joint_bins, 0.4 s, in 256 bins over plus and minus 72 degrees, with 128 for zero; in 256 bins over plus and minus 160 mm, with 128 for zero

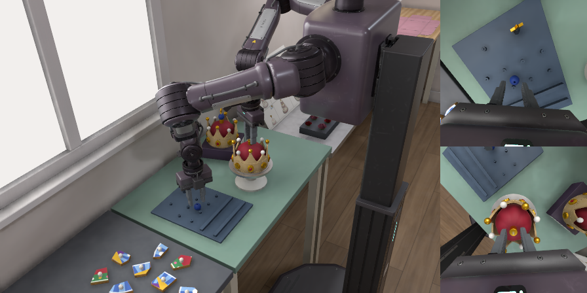R joints 100 7 -120 109 -60 0 -50, 351 6 193, 0 0 -100, 86 -51 0, 29. L joints 79 43 -124 92 -49 -10 -73, 425 243 53, 0 0 -100, -51 -86 0, 34. Torso joints 859. Base. Camera -296 1084 966, 49 -68 -54, -83 -56 -5

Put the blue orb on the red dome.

136 155 127 148 124 127 151 83 123 124 127 120 132 128 126 79 127 128 128 128
